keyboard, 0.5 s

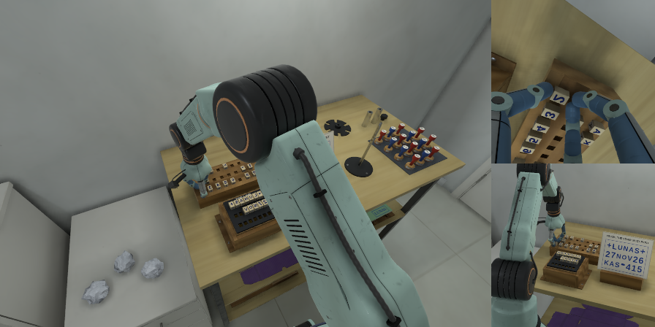R -156 632 491, -4 100 8, -41 -9 91, 18, tips 0 -36 146, 7 3 146, -7 3 146. Base. Camera 705, 0 73 69, 100 0 0

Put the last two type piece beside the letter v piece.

> d2 s3 x18 thumb 0 9 0 index -1 -1 1 middle 1 -1 0
